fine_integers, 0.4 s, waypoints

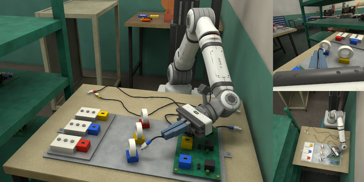R 734 15 78, 65 -74 -17, -75 -66 0, 3. Base. Camera 1337 72 519, -87 -21 -45, -23 97 0
73436,1499,7762,18845,-8519,15852,271,0,0,0

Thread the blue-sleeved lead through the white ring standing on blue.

73363,1507,7718,18855,-8491,15834,0,-5,-2,4
